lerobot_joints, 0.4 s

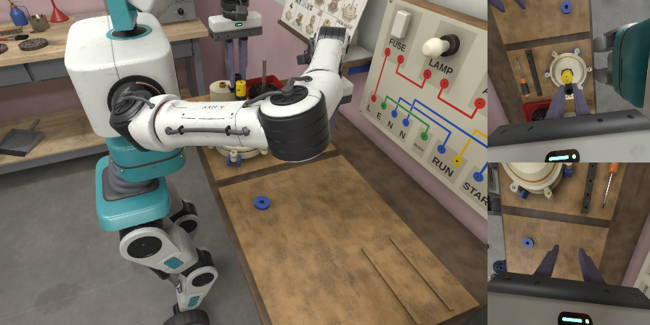R joints 115 50 -107 104 -74 88 -36, 449 -240 153, 1 1 -100, 100 -4 1, 50. L joints 121 15 -88 104 122 -92 -1, 326 1 249, -1 0 -100, -100 2 1, 20. Torso joints 362. Base. Camera 68 -761 649, 25 70 -67, 94 -35 -2
{"right_j1.pos": 115.3, "right_j2.pos": 49.8, "right_j3.pos": -107.0, "right_j4.pos": 104.3, "right_j5.pos": -74.1, "right_j6.pos": 88.2, "right_j7.pos": -36.0, "right_grip.pos": 39, "left_j1.pos": 121.2, "left_j2.pos": 14.8, "left_j3.pos": -87.9, "left_j4.pos": 103.6, "left_j5.pos": 122.1, "left_j6.pos": -92.3, "left_j7.pos": -0.9, "left_grip.pos": 15, "t1.pos": 361.6, "forward.pos": 0.0, "left.pos": 0.0, "turn_left.pos": 0.0}

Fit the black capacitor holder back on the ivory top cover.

{"right_j1.pos": 115.3, "right_j2.pos": 49.6, "right_j3.pos": -107.0, "right_j4.pos": 104.2, "right_j5.pos": -74.0, "right_j6.pos": 88.4, "right_j7.pos": -35.9, "right_grip.pos": 39, "left_j1.pos": 121.0, "left_j2.pos": 13.7, "left_j3.pos": -87.8, "left_j4.pos": 102.8, "left_j5.pos": 121.7, "left_j6.pos": -91.8, "left_j7.pos": -0.5, "left_grip.pos": 0, "t1.pos": 361.6, "forward.pos": -0.1, "left.pos": 0.0, "turn_left.pos": 0.0}
